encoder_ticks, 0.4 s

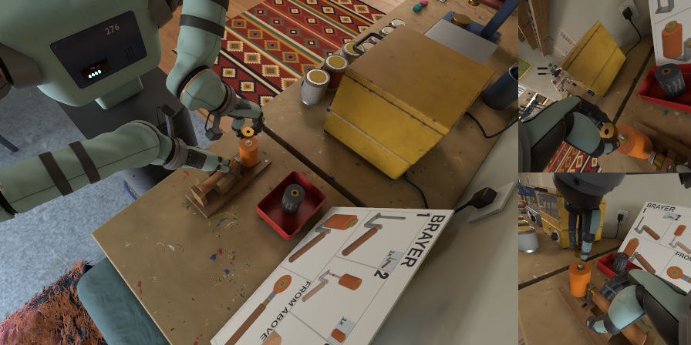R joints 96 51 -87 118 -131 45 -98, 436 39 101, -27 46 -84, 92 38 -9, 39, tips 13 13 105, 18 65 105, 4 66 105. L joints 144 33 -131 108 138 -87 173, 458 127 147, -1 0 -100, -32 -95 0, 20, tips 13 -23 104, 18 -56 105, 3 -55 105. Torso joints 221. Base. Camera 735 -135 644, -32 36 -88, 70 71 4
3137,2629,1060,3393,559,2563,929,39,13,13,105,18,65,105,4,66,105,3692,2419,557,3282,3619,1062,4014,20,13,-23,104,18,-56,105,3,-55,105,221,0,0,2048

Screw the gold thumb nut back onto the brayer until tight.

3138,2629,1061,3394,558,2564,930,39,13,13,105,18,65,105,4,66,105,3696,2385,528,3271,3637,1096,4016,5,13,-32,102,18,-51,104,3,-50,104,221,0,0,2048
